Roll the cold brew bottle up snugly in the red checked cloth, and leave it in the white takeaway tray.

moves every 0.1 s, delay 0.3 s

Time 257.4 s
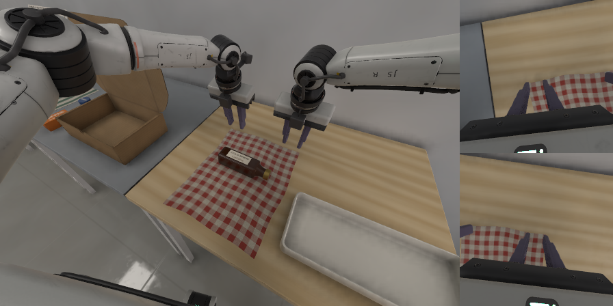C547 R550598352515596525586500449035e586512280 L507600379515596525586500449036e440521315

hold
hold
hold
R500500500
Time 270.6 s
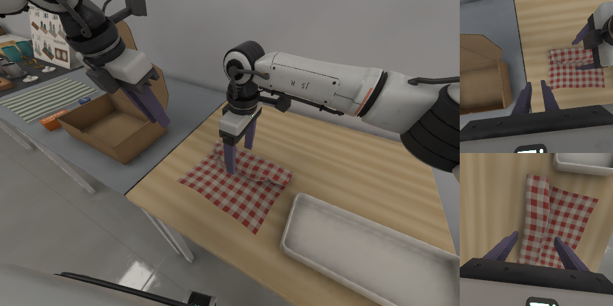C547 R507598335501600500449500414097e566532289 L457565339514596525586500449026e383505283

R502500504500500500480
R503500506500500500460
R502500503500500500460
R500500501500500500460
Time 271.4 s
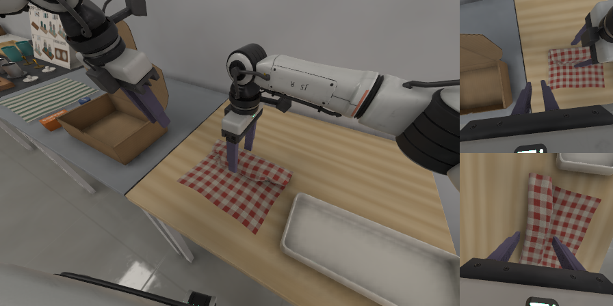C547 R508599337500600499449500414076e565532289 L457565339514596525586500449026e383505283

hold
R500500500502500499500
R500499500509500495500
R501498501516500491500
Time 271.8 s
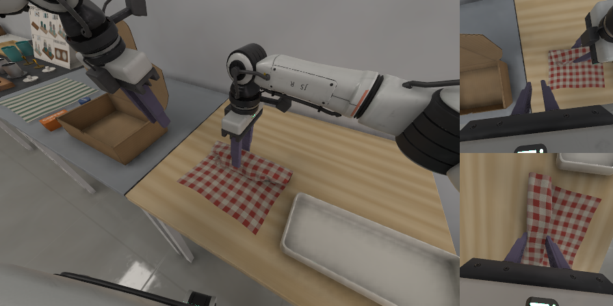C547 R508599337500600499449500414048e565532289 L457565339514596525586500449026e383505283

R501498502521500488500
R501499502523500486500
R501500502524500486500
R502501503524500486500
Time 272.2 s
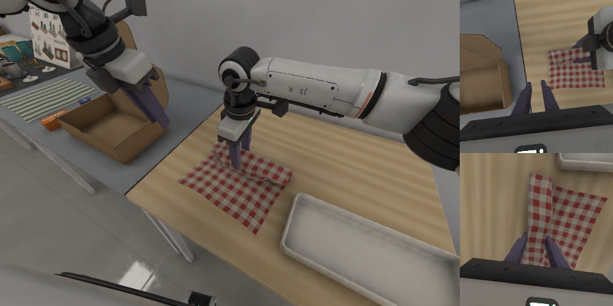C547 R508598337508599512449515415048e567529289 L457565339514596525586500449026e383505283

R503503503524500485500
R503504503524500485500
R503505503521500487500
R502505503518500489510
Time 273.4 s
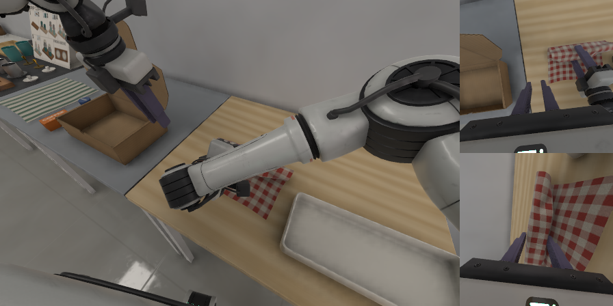C547 R509598338543555572473584453055e546525288 L457565339514596525586500449026e383505283

R497496494475500514521
R497496495475500515500
R498499498475500515500
R502502503475500514500
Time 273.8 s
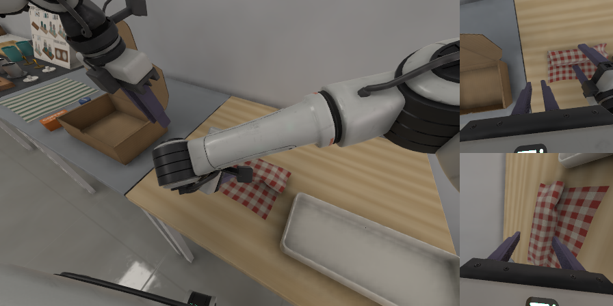C547 R506593333536571560464570439095e553521288 L457565339514596525586500449026e383505283

R504504507476500514500
R504507508478500513500
R504513506483500510500
R502518503489500507500
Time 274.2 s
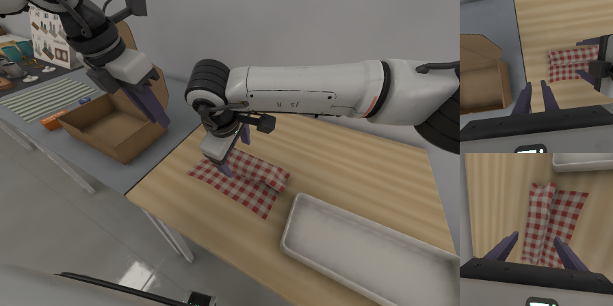C547 R505593332519593532453537420097e565524288 L457565339514596525586500449026e383505283

R501513502495500503500
hold
R500500500
hold
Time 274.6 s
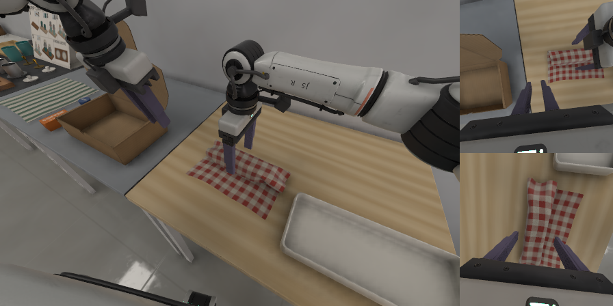C547 R507598335501600501449501414097e566532289 L457565339514596525586500449026e383505283

R501500500500500500460
R500500500500500500460
R500500500500500500460
hold
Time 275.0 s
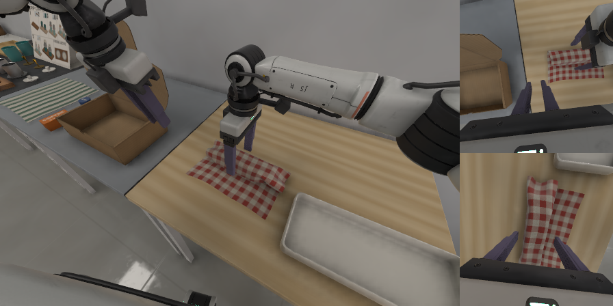C547 R507599335500600500449500414097e566532289 L457565339514596525586500449026e383505283

R500500500500500500460
R500500500500500500469
hold
hold
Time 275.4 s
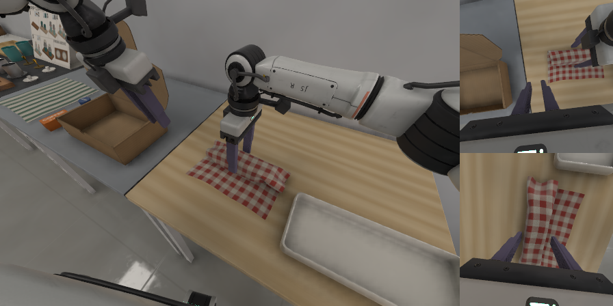C547 R507599335500600500449500414067e566532289 L457565339514596525586500449026e383505283

hold
hold
R500500500502500499500
R500499502508500495500
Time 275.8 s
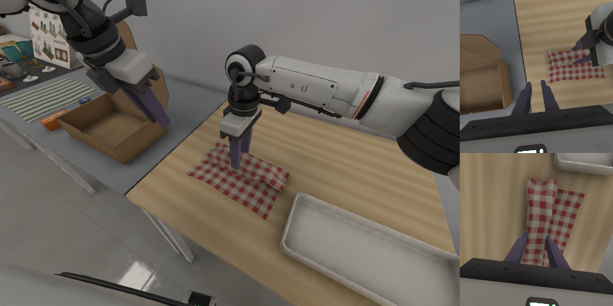C547 R507599335500600500449500414048e566532289 L457565339514596525586500449026e383505283

R501498503516500491500
R502497504521500488500
R503498503523500486500e492490500
R502500504524500486500
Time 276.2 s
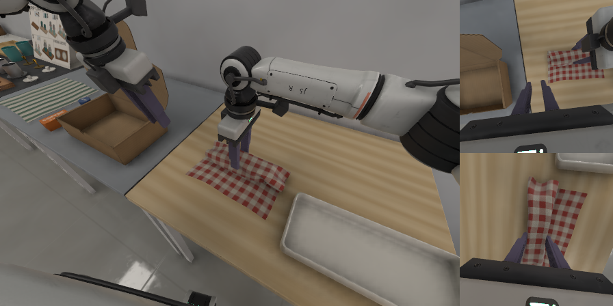C547 R507599336506600508450510414048e566531289 L457565339514596525586500449026e383505283

R502501504524500486500
R503502504524500486500
R503503504524500486500
R503505504521500487500
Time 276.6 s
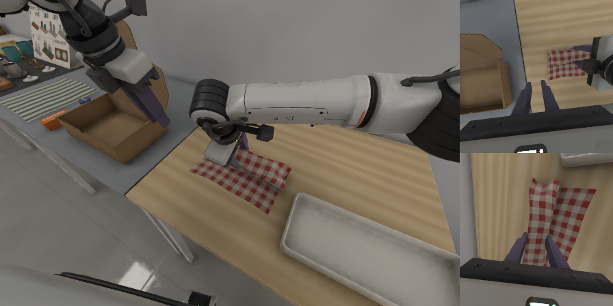C547 R508597337525587542456549425048e563526289 L457565339514596525586500449026e383505283

R503505503518500489510
R503504502510500494507
R502503501503501498500
hold
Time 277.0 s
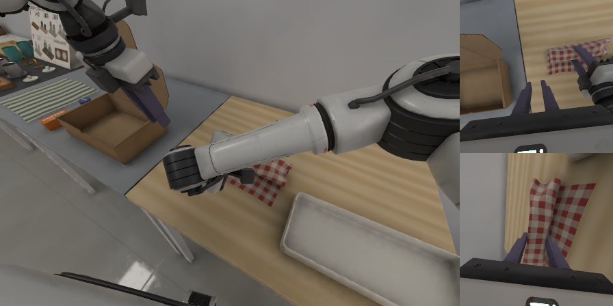C547 R508597339541560569470580448048e551525289 L457565339514596525586501449026e383505283

R499498499499500500539
R496491493498500501500
R492486486496500503500
R493489487487500507500
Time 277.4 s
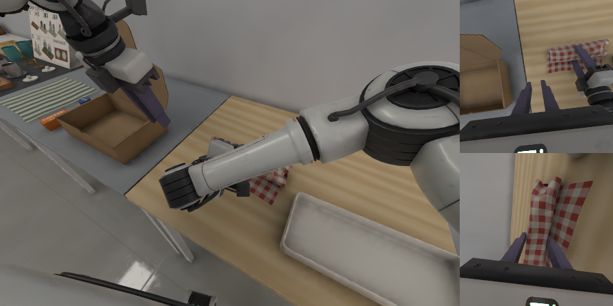C547 R509598339543554572473584453055e546527288 L457565339514596525586500449026e383505283

R495493492478500512500
R497495494475500515500
R497496494475500515500
R499499499474500515500
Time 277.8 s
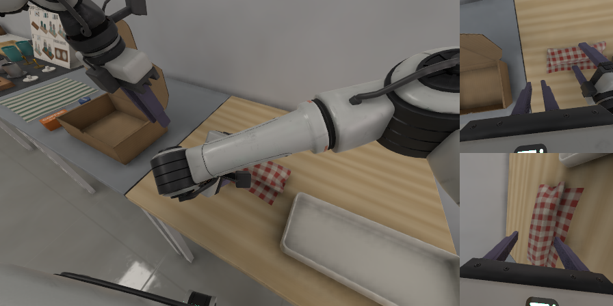C547 R506593334538567563466574442097e550523288 L457565339514596525586500449026e383505283

R501502504475500515500
R504505507476500514500
R505508508478500513500
R504515506484500510500
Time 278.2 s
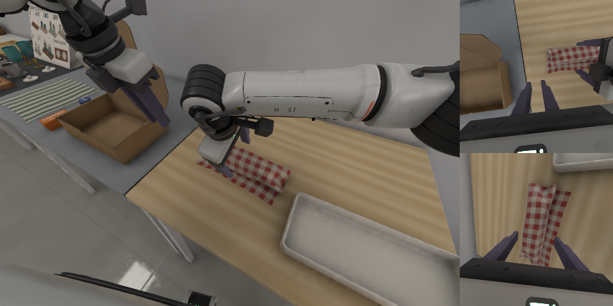C547 R505592333519593531453536420097e563524289 L457565339514596525586500449026e383505283

R502520503490500506500
R500514501
R500505501499500500500
hold
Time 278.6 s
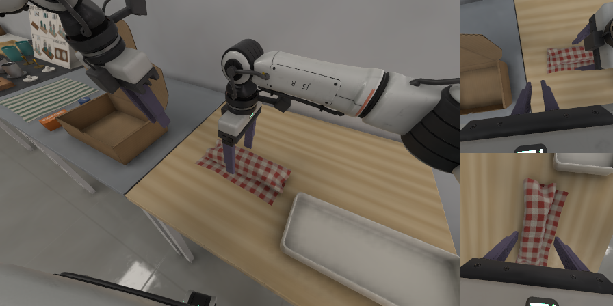C547 R507597335501600502449502414097e567531289 L457565339514596525586500449026e383505283

hold
R503500504501500500480
R505500507501500500460
R503500505500500500460
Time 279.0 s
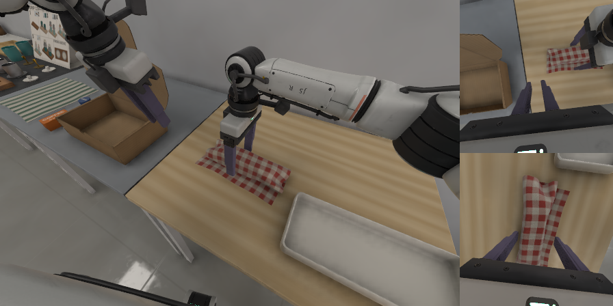C547 R507600336500600499449499414097e566534289 L457565339514596525586500449026e383505283

R500500502500500500460
R500500500500500500475
hold
hold
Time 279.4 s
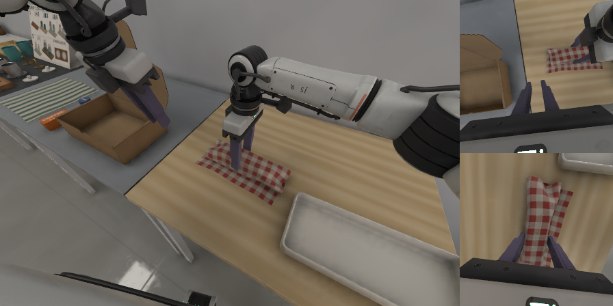C547 R508600337500600500449500414057e566534289 L457565339514596525586500449026e383505283

hold
hold
R500499500501500499500
R501499502506500496500
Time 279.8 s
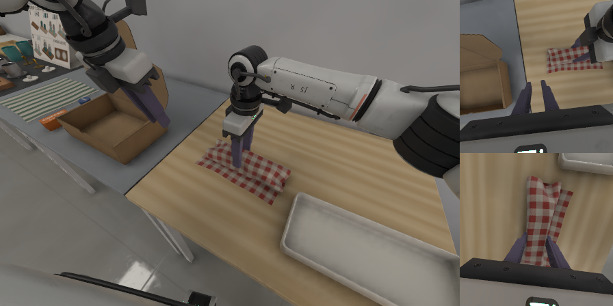C547 R508600337500600500449500414048e566534289 L457565339514596525586500449026e383505283

R502497504512500493500
R503495506518500489500
R504493508522500487500
R505489510524500486500
R506483509523499487500
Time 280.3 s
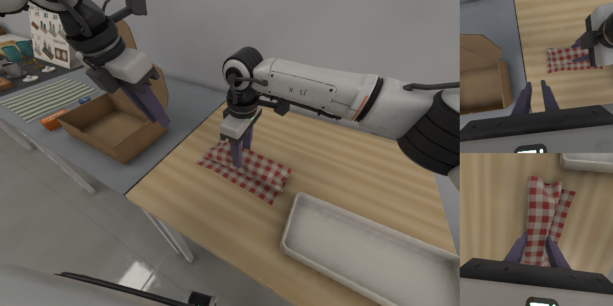C547 R509599338506599509449511414048e567532289 L457565339514596525586500449026e383505283

R507471504518497490500
R508461496512494493500
R513463480506486497500
R517471463501478499500
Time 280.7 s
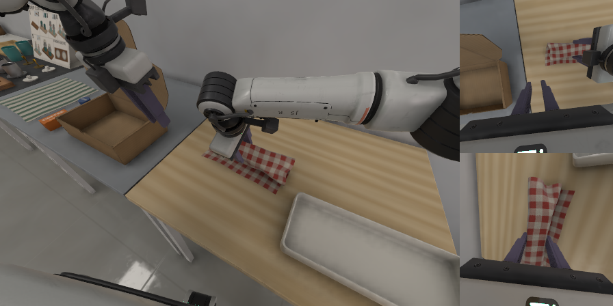C547 R511595342525587543456550425048e564525288 L457565339514596525586500449026e383505283

R519477455500474499500
R518479454499474499500
R515483461499478499500
R511487470499483499500
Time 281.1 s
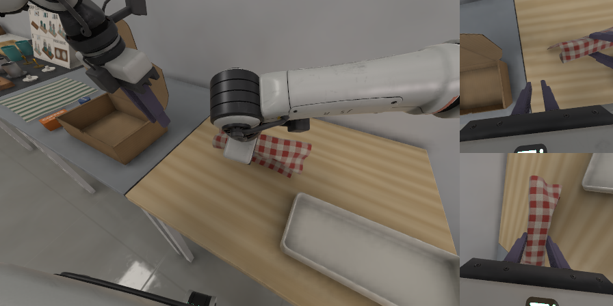C547 R516580334518580558475561424048e577514284 L457565339514596525586500449026e383505283

R505493484499490499500
R501498495
R500500500500500500500
hold
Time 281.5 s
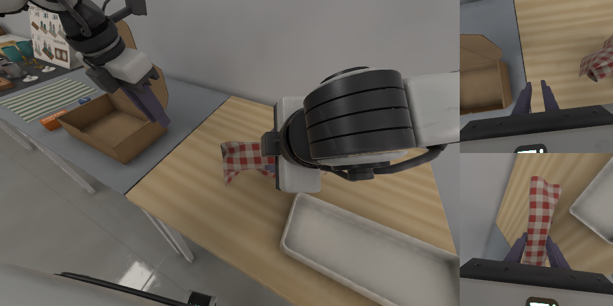C547 R523573317499579561502561421048e598511273 L457565339514596525586500449026e383505283

R500499500
hold
hold
hold
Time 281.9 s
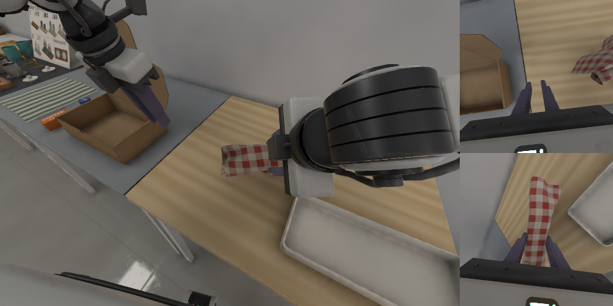C547 R523572315497580560504560420048e600511271 L457565339514596525586500449026e383505283

hold
hold
hold
hold
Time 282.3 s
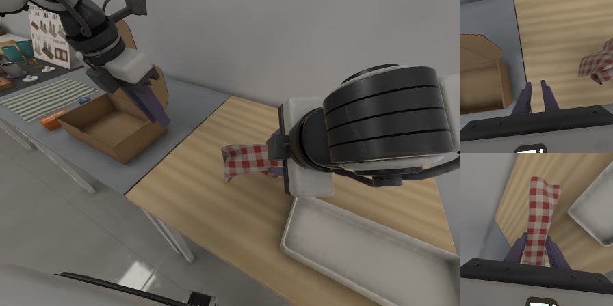C547 R523572316497580560504560420048e600511271 L457565339514596525586500449026e383505283

hold
hold
hold
hold
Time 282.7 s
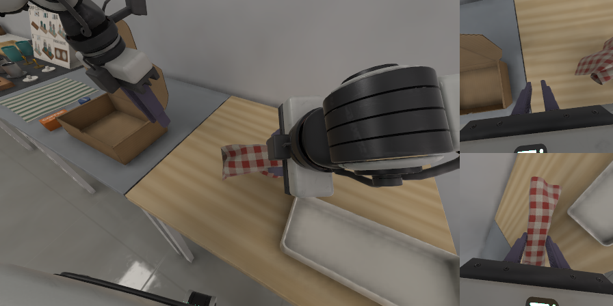C547 R523572316497580560504560420048e600511271 L457565339514596525586500449026e383505283

hold
hold
hold
hold
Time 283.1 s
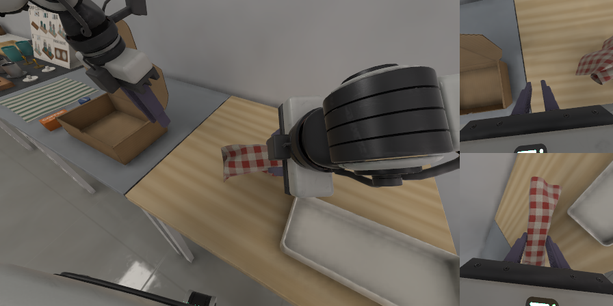C547 R523572316497580560504560420048e600511271 L457565339514596525586500449026e383505283

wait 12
R500483501502500500500
R500470502504500500500
R500478501
R500493500
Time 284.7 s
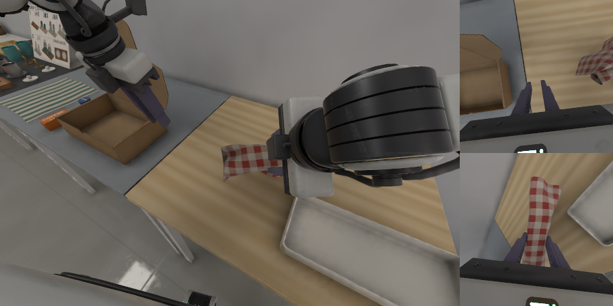C547 R523572315497580560504560420048e600511271 L457565339514596525586500449026e383505283

hold
hold
hold
R500499500 B498500497
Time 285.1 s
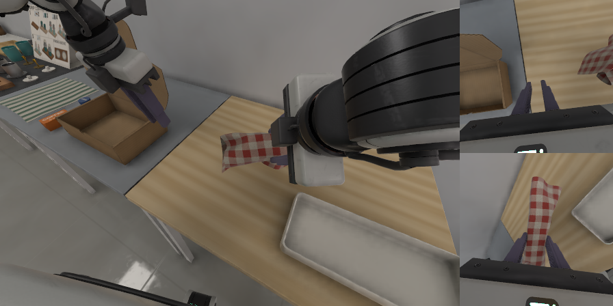C547 R523564316497578563504563422048e600507270 L457565339514596525586500449026e383505283

B493500488
B486500475
R501498498 L501499499 B478501461
B471501448
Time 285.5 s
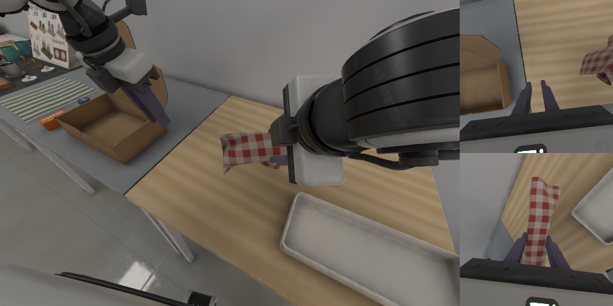C547 R523564316497578563504563422048e600507270 L457565338514596525586500449026e383505283

B466502439
B462502433
L500500500 B460503429
R501499499 B460503428
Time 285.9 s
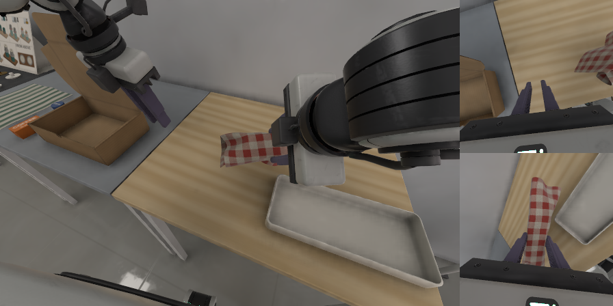C547 R523564316497578563504563422048e599507274 L458565339514596525586500449026e382505282

B461503431
R500499500 L500500500 B464502436
B469502444
R499499501 B475501454
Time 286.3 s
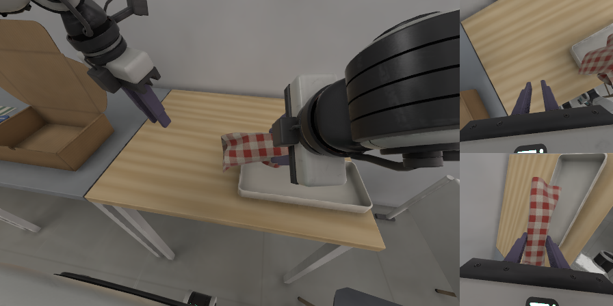C547 R524564316497578563504563422048e600508275 L458565339514596525586501449026e382505282

B481501466
L499500500 B489500480
R499499500 L498500500
hold
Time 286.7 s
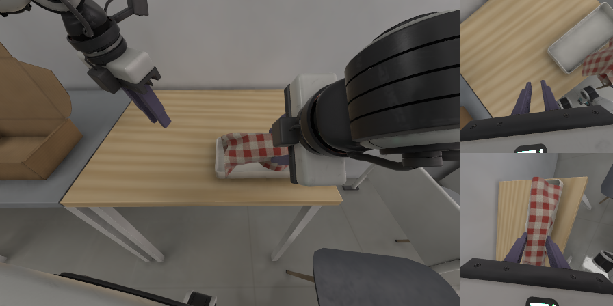C547 R523564316497578563504563422048e600508272 L458565339514596525586501450026e383504283

hold
hold
hold
hold
